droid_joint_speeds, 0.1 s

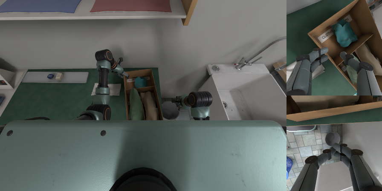R joints -24 4 139 6 -101 4, 325 -233 157, 25 5 -97, 97 0 25, 0, tips 0 -4 145, 12 5 146, -12 4 146. L joints 22 -3 87 17 -102 66, 551 140 150, 10 -33 -94, -51 -83 24, 30, tips 0 24 145, 12 -23 147, -12 -24 147. Torso joints 852. Base. Head 0 66. Camera 112 0 770, 41 0 -91, 0 -100 0

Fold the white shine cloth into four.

[0.00, 0.01, 0.00, 0.01, 0.00, 0.00, 1.00, 0.000, 0.000, 0.000, 0.000, 0.000, 0.000, 0.000, 0.000, 0.000, -0.01, 0.07, 0.04, -0.02, -0.06, -0.65, 0.76, 0.000, 0.000, 0.000, 0.000, 0.000, 0.000, 0.000, 0.000, 0.000, 0.000, 0.000, 0.000, 0.00, 0.00, 0.00]
